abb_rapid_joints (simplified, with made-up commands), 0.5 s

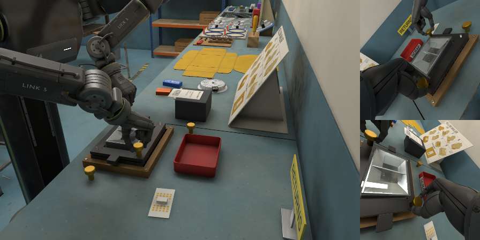R joints 98 43 -117 94 113 -35 -31, 542 -126 75, 0 -2 -100, 39 92 -2, 11, tips 14 23 104, 12 56 105, 5 37 53, -9 36 47, -18 35 43. L joints 109 14 -126 133 47 -72 126, 382 13 76, -1 0 -100, -99 10 1, 12, tips 11 -22 104, 13 -54 105, 6 -38 52, -8 -36 47, -19 -35 43. Torso joints 660. Base. Camera 929 -600 473, -43 77 -47, 87 49 -1
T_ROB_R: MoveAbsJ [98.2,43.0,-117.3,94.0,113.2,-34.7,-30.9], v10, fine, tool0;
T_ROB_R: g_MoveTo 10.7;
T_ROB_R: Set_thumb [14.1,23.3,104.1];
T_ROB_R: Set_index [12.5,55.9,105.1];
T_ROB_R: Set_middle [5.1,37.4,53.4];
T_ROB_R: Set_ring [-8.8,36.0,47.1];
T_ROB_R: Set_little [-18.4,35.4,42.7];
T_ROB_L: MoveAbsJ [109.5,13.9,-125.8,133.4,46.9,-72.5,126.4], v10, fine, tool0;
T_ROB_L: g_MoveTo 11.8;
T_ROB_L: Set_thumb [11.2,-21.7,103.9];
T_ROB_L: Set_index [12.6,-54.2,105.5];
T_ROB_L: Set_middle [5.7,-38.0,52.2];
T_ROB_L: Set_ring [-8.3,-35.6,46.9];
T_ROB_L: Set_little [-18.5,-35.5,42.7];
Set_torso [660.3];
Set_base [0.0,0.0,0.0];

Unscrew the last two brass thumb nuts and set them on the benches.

T_ROB_R: MoveAbsJ [86.9,30.9,-101.8,66.0,131.0,-75.9,-94.0], v300, fine, tool0;
T_ROB_R: g_MoveTo 0.0;
T_ROB_R: Set_thumb [12.6,35.4,101.1];
T_ROB_R: Set_index [14.9,39.4,100.2];
T_ROB_R: Set_middle [5.1,37.4,52.4];
T_ROB_R: Set_ring [-9.1,35.8,47.4];
T_ROB_R: Set_little [-18.1,35.4,42.5];
T_ROB_L: MoveAbsJ [114.3,-4.8,-125.5,117.8,84.5,-81.8,163.8], v150, fine, tool0;
T_ROB_L: g_MoveTo 0.0;
T_ROB_L: Set_thumb [15.7,-35.3,100.2];
T_ROB_L: Set_index [14.9,-39.4,100.6];
T_ROB_L: Set_middle [5.7,-38.1,52.1];
T_ROB_L: Set_ring [-8.4,-35.7,46.6];
T_ROB_L: Set_little [-18.3,-35.5,42.8];
Set_base [0.1,0.0,0.0];
